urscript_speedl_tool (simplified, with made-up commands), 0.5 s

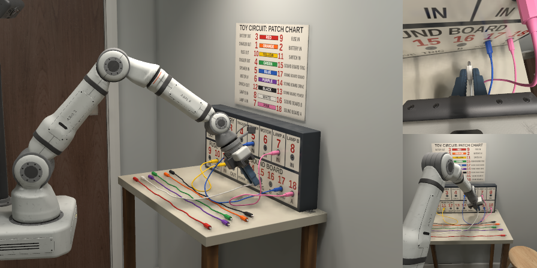R 174 524 1782, 54 84 -4, 35 -28 -89, 11. Base. Camera 592, 0 20 98, 100 -1 0

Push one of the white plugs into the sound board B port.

speedl(in_tool([0.029, -0.011, 0.029, 0.06, 0.06, -0.20]), a=5)
rq_move(255)
set_base([0.000, 0.000, 0.000])
